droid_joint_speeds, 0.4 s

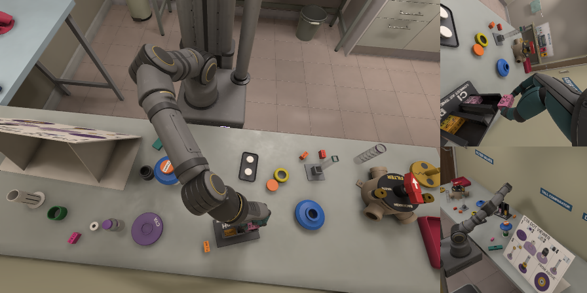R joints 28 49 66 73 -8 55 -94, 560 210 151, 39 13 -91, -28 96 1, 14, tips 13 20 104, 13 56 105, 6 38 52. Torso joints 499. Base. Camera 596 114 680, -42 -2 -91, -10 99 3

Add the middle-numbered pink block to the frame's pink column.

[0.01, 0.05, 0.01, 0.01, -0.01, -0.03, -0.08, 1.00, 0.000, 0.000, 0.000, 0.000, 0.000, 0.000, 0.000, 0.000, 0.000, 0.000, 0.000, 0.000, 0.000]
